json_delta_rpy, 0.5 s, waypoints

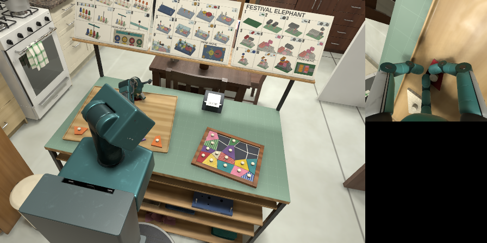R 784 211 18, 41 0 -91, -91 0 -41, 13, tips 0 -15 136, 13 7 136, -13 7 136. Base. Camera -291 -212 965, 70 9 -71, 20 -98 8

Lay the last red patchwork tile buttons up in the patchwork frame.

{"arm": {"position": {"x": -96.5, "y": -0.1, "z": -2.8}, "rotation": {"roll": 0.2, "pitch": 23.3, "yaw": -0.1}, "thumb": {"thumb_x": 0.0, "thumb_y": -1.6, "thumb_z": 0.1}, "index": {"index_x": 1.8, "index_y": 0.9, "index_z": 0.1}, "middle": {"middle_x": -1.5, "middle_y": 0.7, "middle_z": 0.1}}, "base": {"forward": -0.1, "left": 0.0, "turn_left": 0.0}}
